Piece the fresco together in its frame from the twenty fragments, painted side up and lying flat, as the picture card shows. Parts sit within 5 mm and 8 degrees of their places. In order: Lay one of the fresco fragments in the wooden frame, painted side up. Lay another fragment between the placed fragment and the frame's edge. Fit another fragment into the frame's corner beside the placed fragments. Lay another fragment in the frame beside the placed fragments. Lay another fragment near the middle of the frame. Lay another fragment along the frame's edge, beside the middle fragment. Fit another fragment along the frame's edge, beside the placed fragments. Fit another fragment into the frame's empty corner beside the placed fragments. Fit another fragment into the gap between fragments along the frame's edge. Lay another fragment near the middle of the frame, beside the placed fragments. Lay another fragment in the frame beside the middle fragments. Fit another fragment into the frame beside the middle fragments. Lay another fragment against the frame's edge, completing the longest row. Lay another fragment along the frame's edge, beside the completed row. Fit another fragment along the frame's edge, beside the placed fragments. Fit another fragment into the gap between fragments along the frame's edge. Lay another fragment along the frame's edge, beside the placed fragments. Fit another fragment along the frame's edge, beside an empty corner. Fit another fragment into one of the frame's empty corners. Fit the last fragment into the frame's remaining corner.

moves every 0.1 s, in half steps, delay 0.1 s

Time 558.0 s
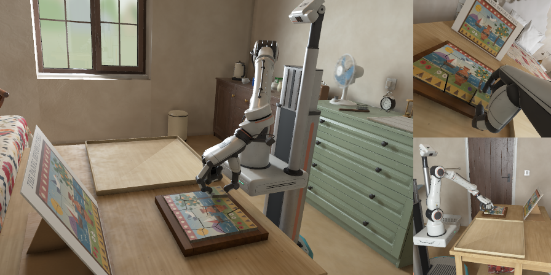C517 R519620496499600495405497468023t524536655i524597657m509564589r486561580l469559573e564508606

R501506503498500506500
R503504503495500509500
R503502503495500509500
R501502503497500510500
hold
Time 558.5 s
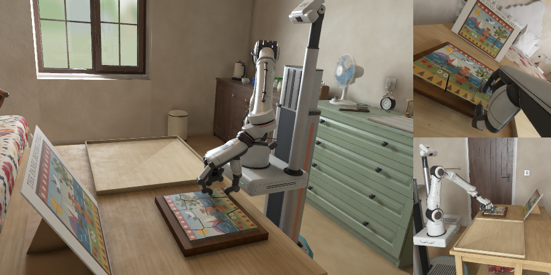C517 R520622496494600492406491467023t524536655i524597657m509564589r486561580l469559573e565509606

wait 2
Rt501506498i501495498
Rt499500500i500499500
R501496503t500499500i500501500
Rt500498500i500502500
R499492502t500497500i500503500
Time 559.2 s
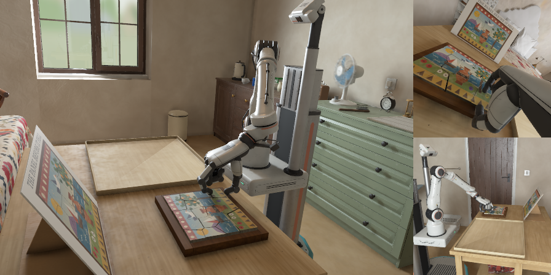C517 R520622496491599492406489468024t524536655i524597657m509564589r486561580l469559573e565509606

R499488502i499502500m500499507r500500504l500500503
R499480502t499499500m500497510r500499506l500499505
R499476502m500497511r500498505l502496506
R499480502m500500508r500497509l501497507
R499488502m500501506l500500504
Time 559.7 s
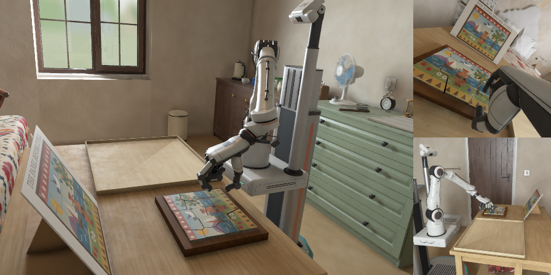C517 R520618496491599492406489468026t523533655i523600657m509560600r486559586l469556578e565508608

Rr500498506l500501504
Rr500500503l501500502
Rm500500501r500500502l501499503
Rr500500501l501499501
Rl501499501
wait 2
R499492504t499496505i499504505
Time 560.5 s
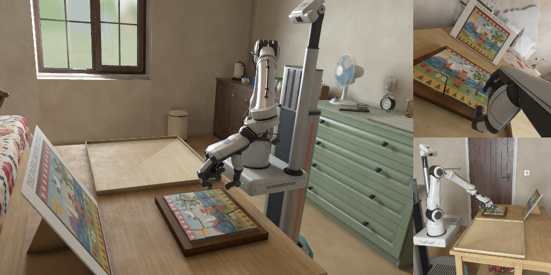C517 R520617496491599492406489468026t523533655i523600657m509562605r486557594l470555584e565508609

R497482510501500498500t496492513i498510515
R493458523504500495500t498488519i498514520
R487436534506500494500t500484515i500512513
R485422541507500492500t502484508i500515505
R485422541507500490500t501488502i500512501
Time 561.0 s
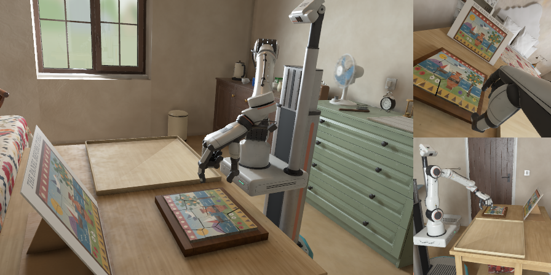C517 R518607502495600495406493467051t522516675i521616677m509562605r486557594l470555584e566507615

R487434536507500492500t501493501
R490452526506500495500t500496500
R493470517505500497500t499498500
R497484510
Rt499499500
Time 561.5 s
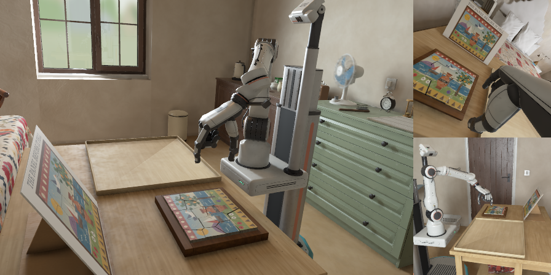C517 R515593509500600499406500467067t522506677i521627678m509562605r486557594l470555584e567507625

hold
hold
hold
hold
hold
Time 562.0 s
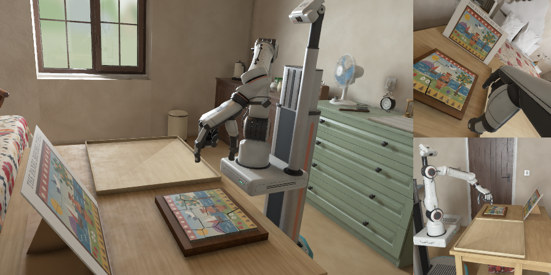C517 R515593509500600500406500467068t521506677i521627678m509562605r486557594l470555584e567507625

hold
hold
hold
hold
hold
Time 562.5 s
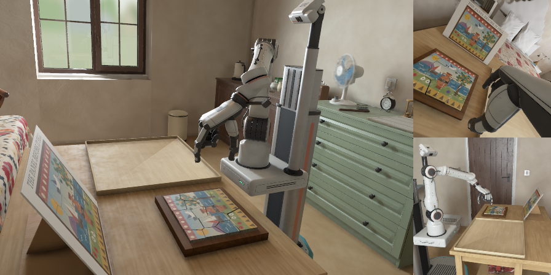C517 R515593509500600500406500467068t521506677i521627678m509562605r486557594l470555584e567507625

done
